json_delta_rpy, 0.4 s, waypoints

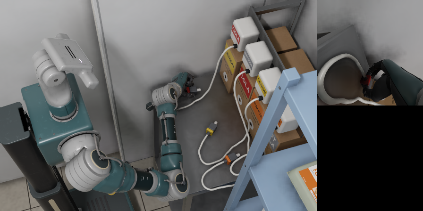R 540 160 23, 68 -15 -71, 21 98 0, 34, tips 15 22 124, 24 70 125, 6 71 125, -10 40 66, -21 39 59. Base. Camera 76 -665 1498, 19 47 -86, 93 -37 0

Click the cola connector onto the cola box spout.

{"arm": {"position": {"x": 1.3, "y": 0.1, "z": -3.8}, "grip": 0.21, "thumb": {"thumb_x": 0.0, "thumb_y": 5.0, "thumb_z": 0.0}, "index": {"index_x": 0.1, "index_y": -6.4, "index_z": 0.0}, "middle": {"middle_x": 0.0, "middle_y": -7.6, "middle_z": 0.0}, "ring": {"ring_x": -0.1, "ring_y": 0.2, "ring_z": 0.3}, "little": {"little_x": 0.3, "little_y": -0.1, "little_z": 0.1}}, "base": {"forward": -0.1, "left": 0.0, "turn_left": 0.0}}
